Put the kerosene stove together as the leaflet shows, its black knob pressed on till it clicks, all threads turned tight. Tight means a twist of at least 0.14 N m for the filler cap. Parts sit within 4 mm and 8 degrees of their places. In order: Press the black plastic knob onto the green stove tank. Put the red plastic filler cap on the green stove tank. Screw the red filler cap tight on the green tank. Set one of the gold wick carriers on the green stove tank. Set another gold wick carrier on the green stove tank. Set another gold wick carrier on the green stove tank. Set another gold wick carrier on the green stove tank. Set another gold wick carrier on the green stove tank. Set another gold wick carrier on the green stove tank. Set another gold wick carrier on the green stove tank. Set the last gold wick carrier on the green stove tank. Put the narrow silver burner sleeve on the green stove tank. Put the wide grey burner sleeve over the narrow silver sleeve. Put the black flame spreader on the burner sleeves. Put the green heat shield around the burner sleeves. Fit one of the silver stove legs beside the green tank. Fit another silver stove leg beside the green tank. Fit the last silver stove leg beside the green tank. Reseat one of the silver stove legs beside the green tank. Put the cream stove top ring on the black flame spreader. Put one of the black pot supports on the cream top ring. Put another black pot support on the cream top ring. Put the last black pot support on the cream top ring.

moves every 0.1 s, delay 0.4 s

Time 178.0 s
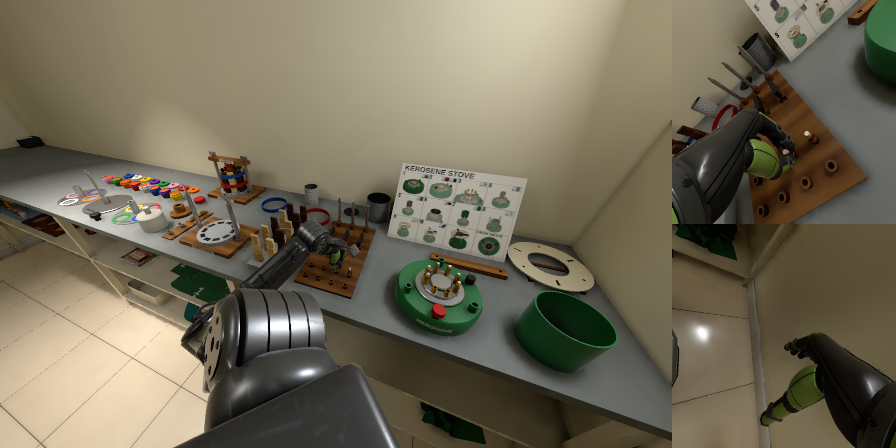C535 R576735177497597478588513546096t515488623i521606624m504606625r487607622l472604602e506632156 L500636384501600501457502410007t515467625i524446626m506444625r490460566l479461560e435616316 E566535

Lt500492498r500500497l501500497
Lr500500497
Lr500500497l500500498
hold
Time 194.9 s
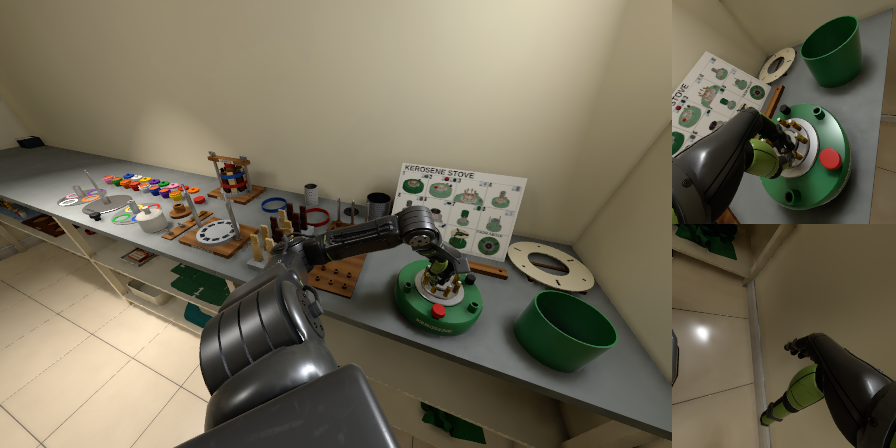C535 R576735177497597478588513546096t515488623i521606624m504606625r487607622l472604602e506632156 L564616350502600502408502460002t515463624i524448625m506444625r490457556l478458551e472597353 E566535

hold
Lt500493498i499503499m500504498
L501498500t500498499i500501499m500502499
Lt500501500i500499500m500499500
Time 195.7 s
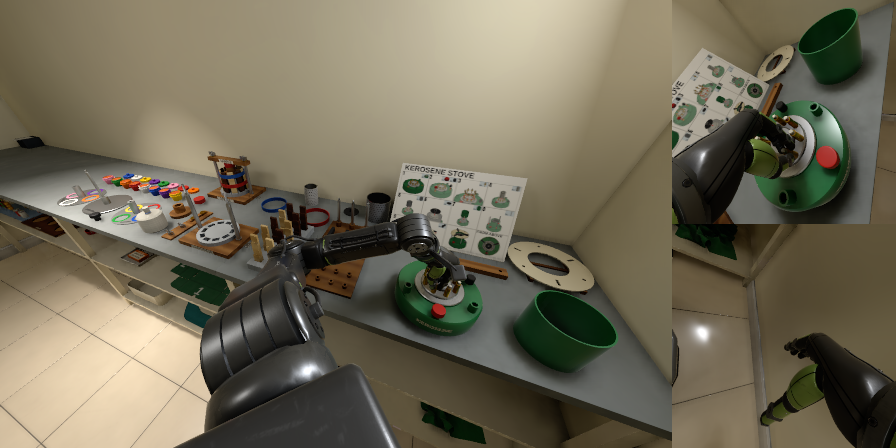C535 R576735177497597478588513546096t515488623i521606624m504606625r487607622l472604602e506632156 L565620351502600502409503460004t515464624i524447625m506444625r490457556l478458551e471599352 E566535

L500476499t500534500i500464500m500467500r500502507l501502506
L500468499t500525500i499474500m500474500r500500504l500501503
L500463499r500500504l500500503
L500467499l500500502
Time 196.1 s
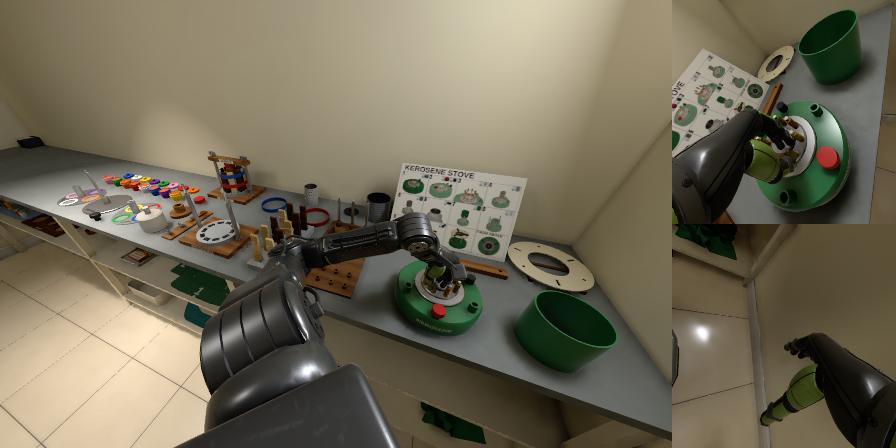C535 R576735177497597478588513546096t515488623i521606624m504606625r487607622l472604602e506632156 L565619350502600502408503460019t515471624i524439626m506436625r490457557l478459551e471599352 E566535

L500475499r500500502
L500486499r500500502
Ll501500501
Lr500501501
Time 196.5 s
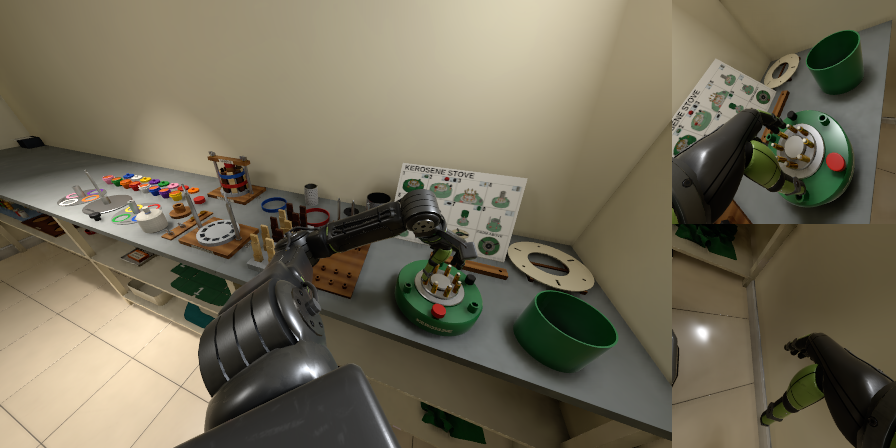C535 R576735177497597477588513546096t515488623i521606624m504606625r487607622l472604602e506632156 L564605351503600502409503460090t515505624i524400626m506401626r490459564l478460557e475594355 E566535

hold
Ll500500501
B500506496
B501516490
B503528483
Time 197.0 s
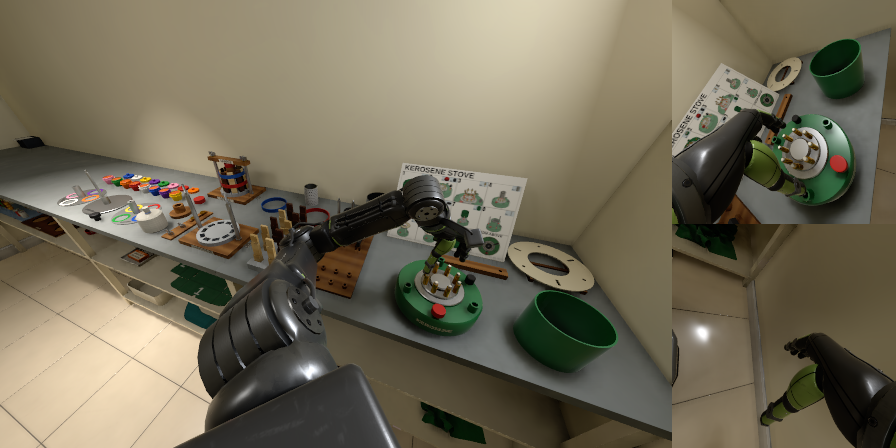C535 R576735177497597478588513546096t515488623i521606624m504606625r487607622l472604602e506632156 L564600350502600502409503460091t515506624i524400626m506400626r490459566l479461559e478592356 E566535

B504538476
B504546471
B505552468
B506555466
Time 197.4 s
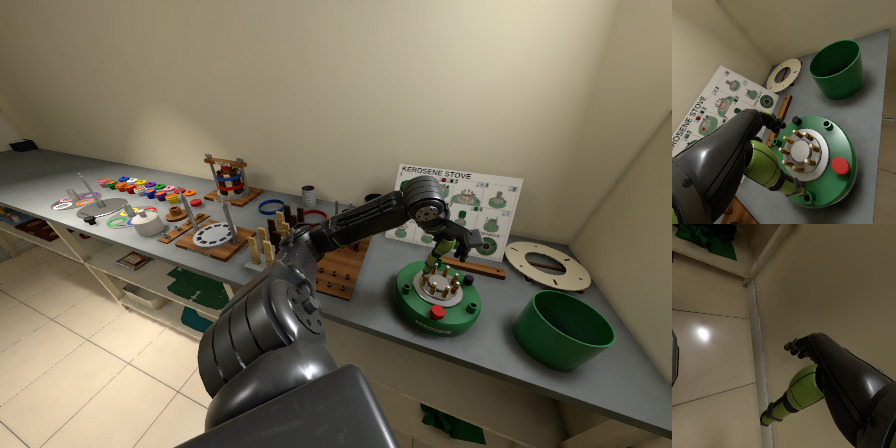C535 R575735178497598478588513546096t515488623i521606624m504606625r487607622l472604602e505632158 L564600351502600503409503460091t515506624i524400626m506400626r490460566l479461560e478592358 E566535

B506556465
B506555465
B505551468
B504544472
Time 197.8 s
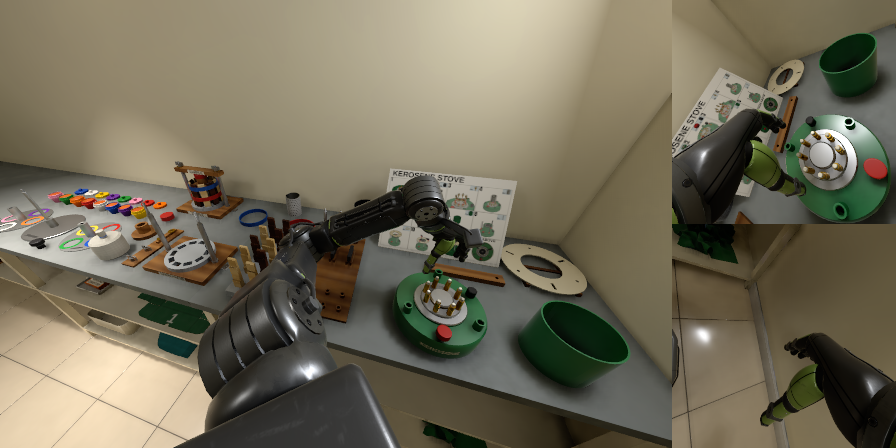C535 R576735177497597478588513546096t515488623i521606624m504606625r487607622l472604602e508632153 L564600351502600502409503459091t515506624i524400626m506400626r490460566l479461560e478592353 E566535

L501498497500500500500 B504536477
B503526484
B501515491
hold
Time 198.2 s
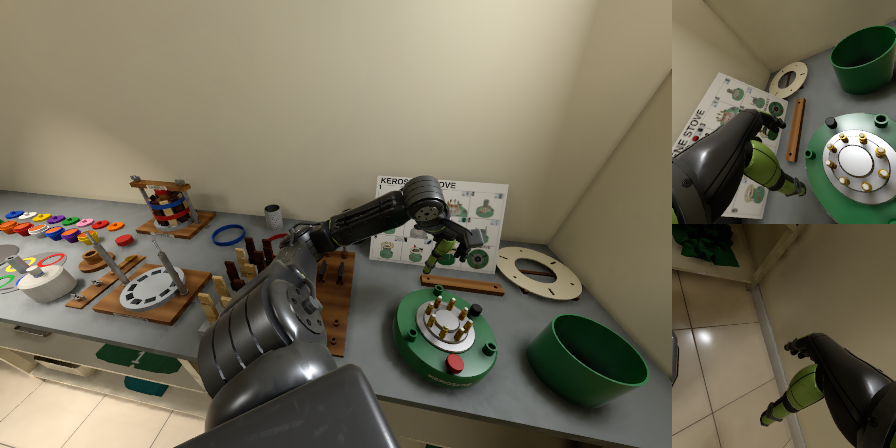C536 R576734177497597477588513546096t515488623i521606624m504606625r487607622l472604602e506632155 L564600350502600502409503460091t515506624i524400626m506400626r490460566l479461560e479592355 E566535

hold
hold
hold
hold
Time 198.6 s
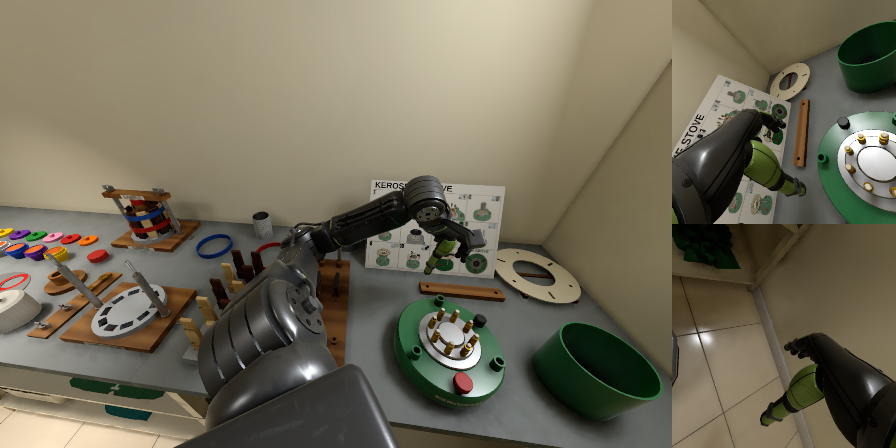C536 R576734176497597477588513546096t515488623i521606624m504606625r487607622l472604602e507632154 L565600349502600501409503460091t515506624i524400626m506400626r490460566l479461560e479592354 E566535

hold
hold
hold
hold
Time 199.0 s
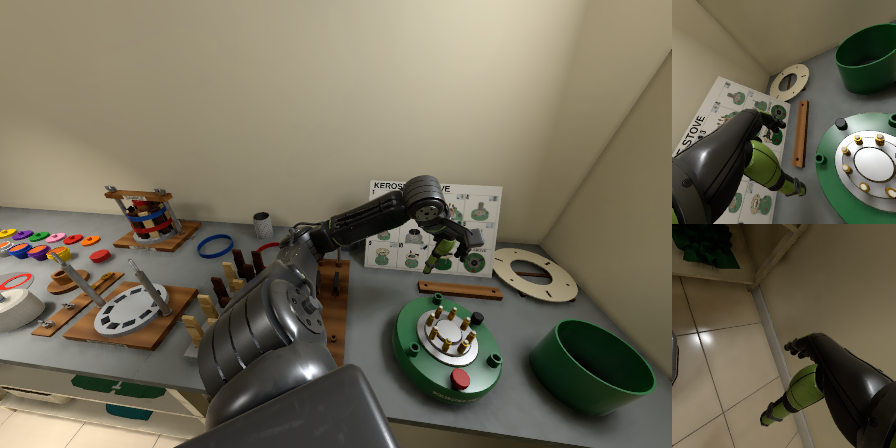C535 R576735178497597478588513546096t515488623i521606624m504606625r487607622l472604602e506632156 L564600351502600502409503460091t515506624i524400626m506400626r490460566l479461560e478592357 E566535

L486502493499499501500
L471505489499499503500
L459504490498498504500
L454501493497496504500
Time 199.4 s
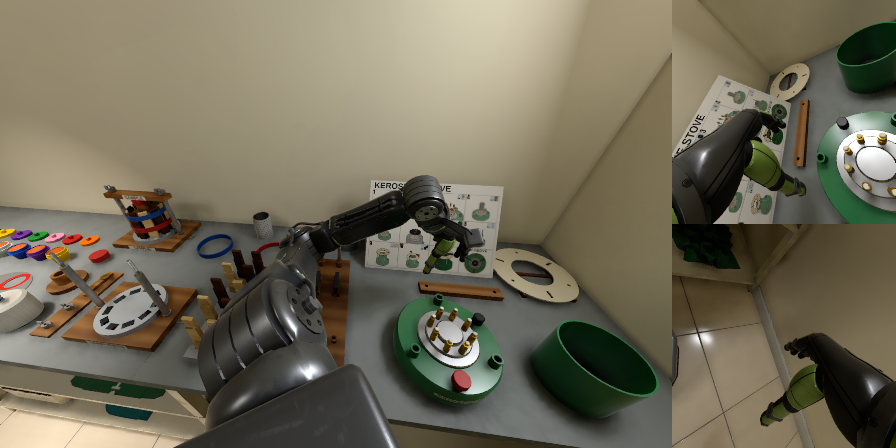C535 R576735177497597477588513546096t515488623i521606624m504606625r487607622l472604602e506632156 L564600350502600502409503460091t515506624i524400626m506400626r490460566l479461560e478592356 E566535

L456495503497494503500e464499491
L459489515497492503500e476512488
L463483530497489502500e483511489
L465479543498486501500e482500493
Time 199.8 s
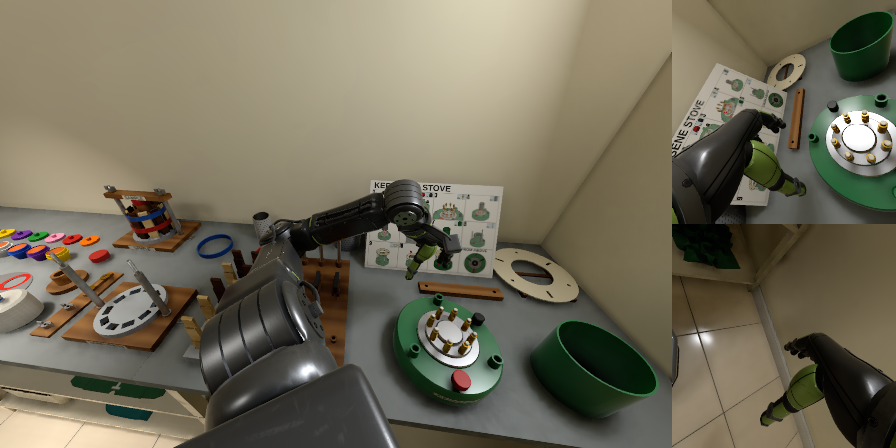C535 R576735177497597478588513546096t515488623i521606624m504606625r487607622l472604602e506632156 L551602347498600499410498457091t515506624i524400626m506400626r490460566l479461560e467589356 E566535

L466479552499483500500e481491496
L467481555499481499500e488492498
L467485556499479500500e490496498
L465490556499477500500e490492498
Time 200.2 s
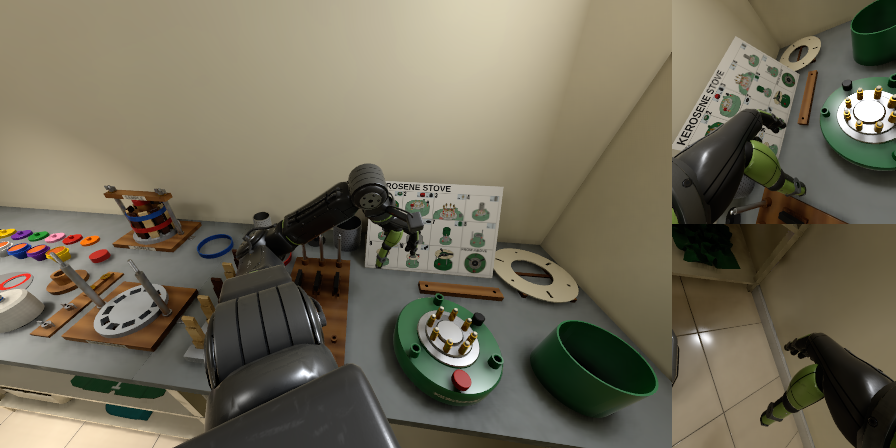C535 R576735177497597478588513546096t515488623i521606624m504606625r487607622l472604602e506632156 L536598354497600495415495447091t515506624i524400626m506400626r490460566l479461560e455592352 E566535

L462495554500475501500e491494498
L458500551499474502500e494498498
L453505547498473502500
L450509542497472503500
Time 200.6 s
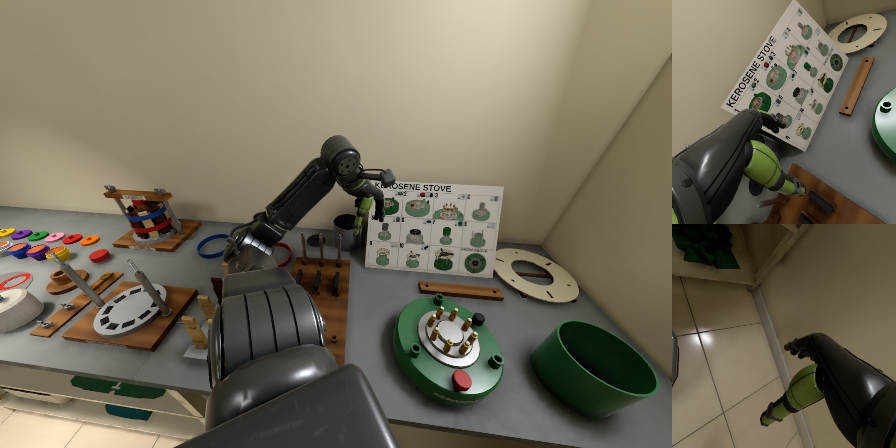C535 R576735177497597478588513546096t515488623i521606624m504606625r487607622l472604602e506632156 L519589380500600492436494423091t515506624i524400626m506400626r490460566l479461560e449589350 E566535

L447513537496473503500
L444515533496474503500
L442518529496474503500
L441519526496475502500
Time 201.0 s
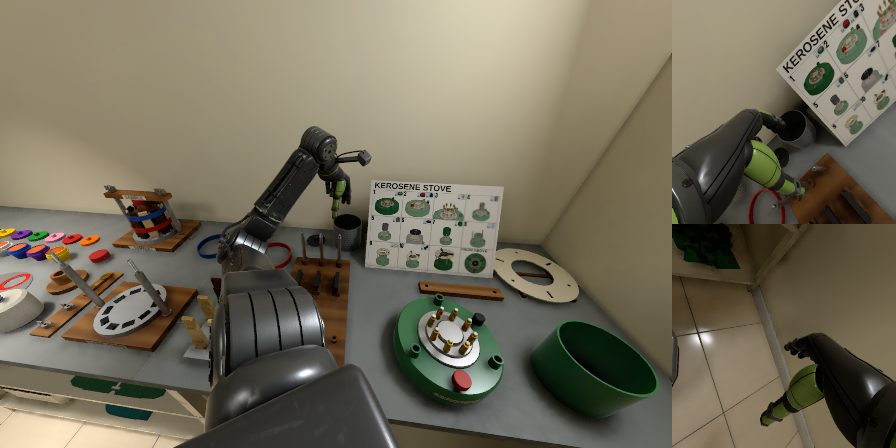C535 R576735177497597478588513546096t515488623i521606624m504606625r487607622l472604602e506632156 L500590402501600490470491405091t515506624i524400626m506400626r490460566l479461560e446588349 E566535

L440520524496477502500e493499496
L440520521497479502500e493498497
L441520521500480502500e494499497
L443520520502482503500
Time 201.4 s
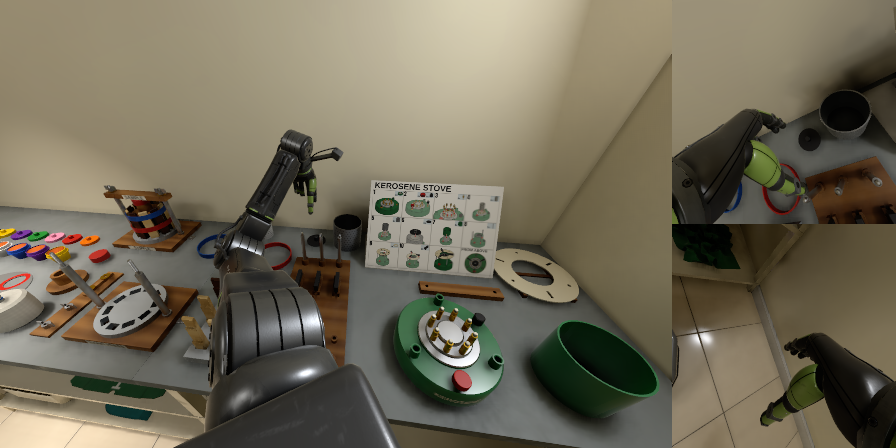C535 R576735177497597478588513546096t515488623i521606624m504606625r487607622l472604602e506632156 L476596416503599485509485402091t515506624i524400626m506400626r490460566l479461560e445589347 E566535

L449518519504486504500
L457516518506489504500
L465513516507491504500
L472511515507493504500
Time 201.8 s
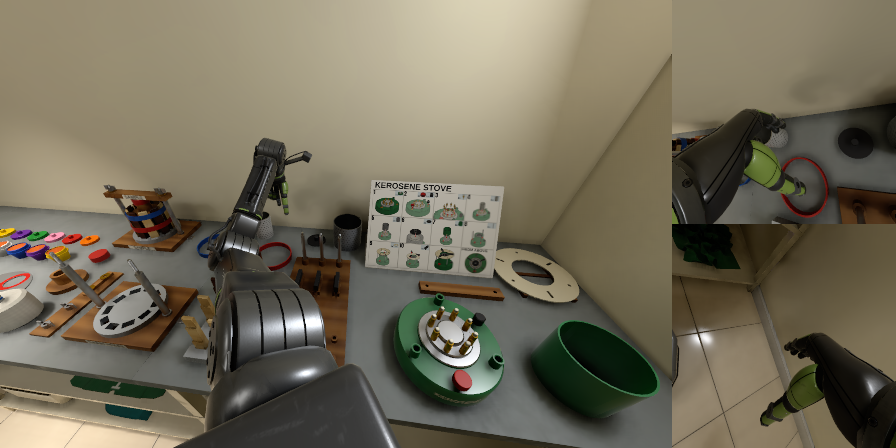C535 R576734177498597478588513546096t515488623i521606624m504606625r487607622l472604602e507632155 L450604427506599484539483409091t515506624i524400626m506400626r490460566l479461560e442588346 E566535

L478511512506495504500
L484510509505496503500
L491511505
L497511502501499501500
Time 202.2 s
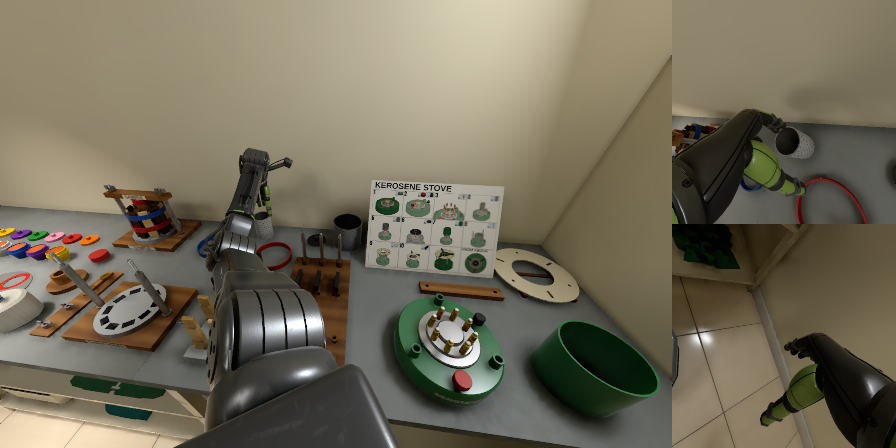C535 R576734177497597478588513546096t515488623i521606624m504606625r487607622l472604602e507632155 L432610435504600494553493415091t515506624i524400626m506400626r490460566l479461560e441588346 E566535

L500507500
L501503499
hold
hold
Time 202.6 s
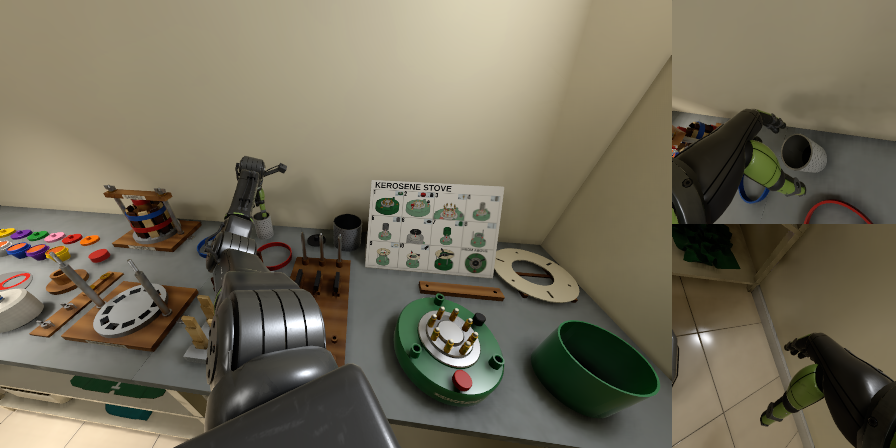C535 R576734177497597478588513546096t515488623i521606624m504606625r487607622l472604602e507632155 L426615439501600499556499417091t515506624i524400626m506400626r490460566l479461560e441588346 E566535

hold
hold
hold
L502499499
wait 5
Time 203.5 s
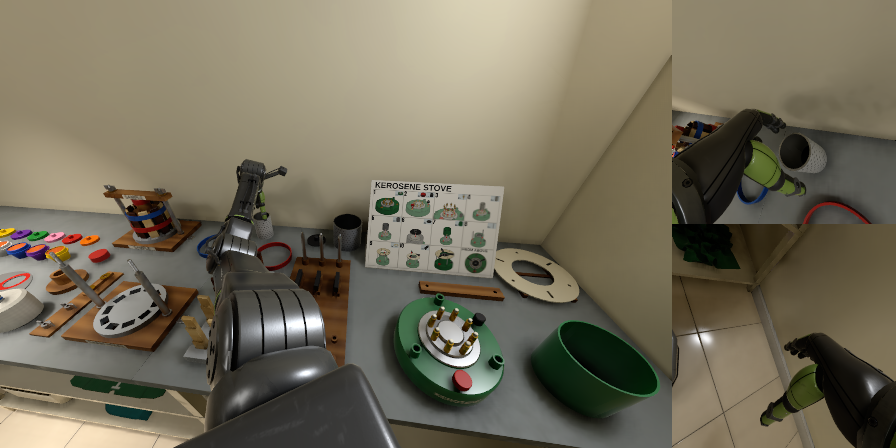C535 R576734177498597478588513546096t515488623i521606624m504606625r487607622l472604602e507632155 L425616439500600500557499418091t515506624i524400626m506400626r490460566l479461560e441589345 E566535

hold
L502505502501500501500t500495500i500504500m500505500
L502512505
L502516504t500496500
L502515501t500499500i500498500m501500500
L501509499t500495501i500501500m500502500r500500499l500500499
Lt500499500i500503500m500501500r499500500l500501500
L502498499t500497500i500501500m500502500
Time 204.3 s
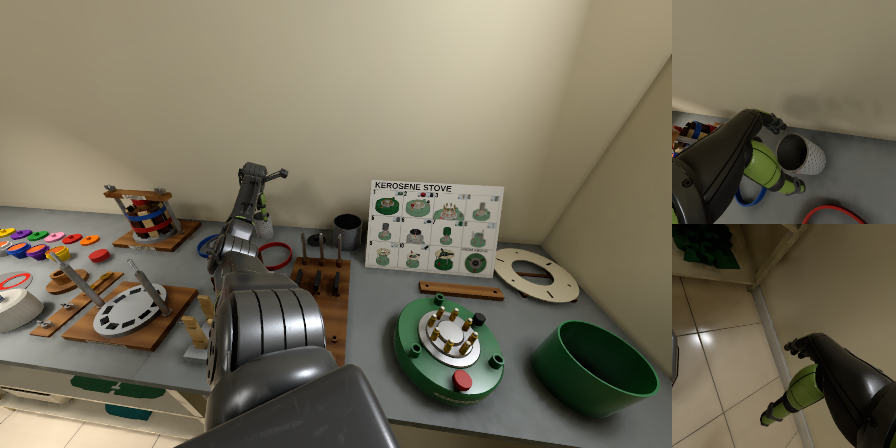C535 R576734177497597478588513546096t515488623i521606624m504606625r487607622l472604602e507632155 L426619440500600500557500418083t515502624i523404626m506404625r490460566l479461560e442590345 E566535

Lt500493500i500501500m500503500r500499498l500500498
Lt500497500i500503500m500505500r501500500l501500500
Lt500497500i500503500m500505500
Lt500498500i500502500m500505500r500500501l500500501
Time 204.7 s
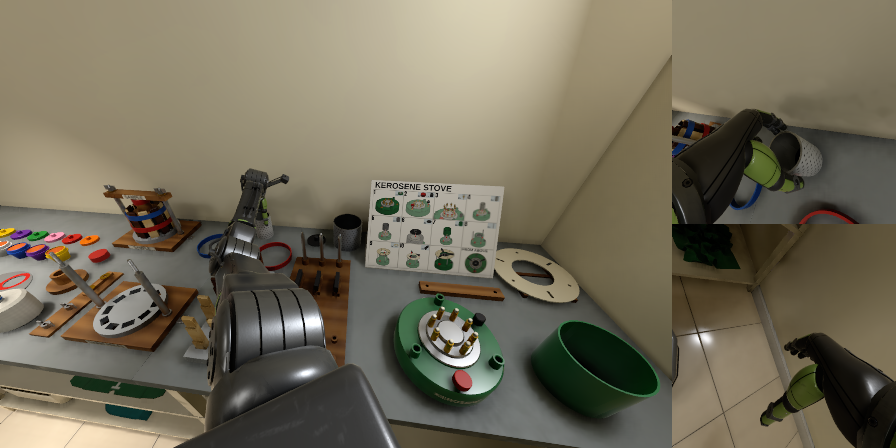C535 R576734177497597478588513546096t515488623i521606624m504606625r487607622l472604602e507632155 L426624441500600500557500418078t515498625i523405626m506406625r490460566l479461559e442591345 E566535

Li500502500m500505500
Lt500497500m500505500
Li500503500m500505500
Lt500502500m500500499
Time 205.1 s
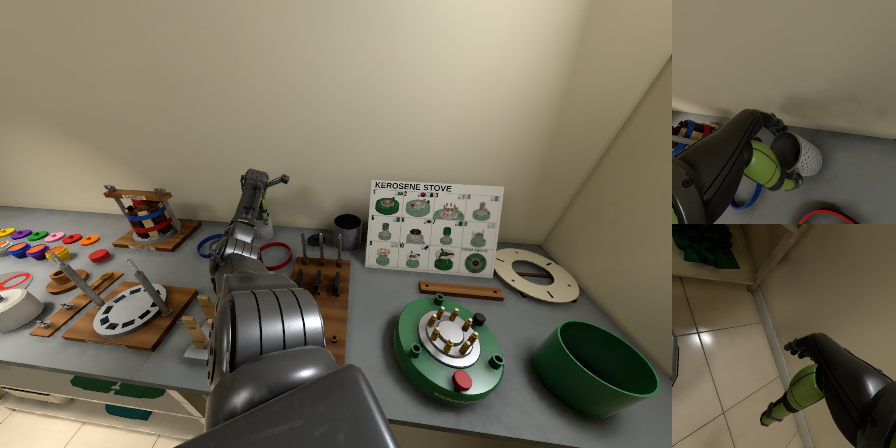C535 R576734177497597478588513546096t515488623i521606624m504606625r487607622l472604602e507632155 L426624441500600500557500418070t515494625i523408626m506410626r490460566l479461559e442591345 E566535

Li500502500m500499500
Li500503500
Lt500502499
Lt500502500i500503500
Li500503500
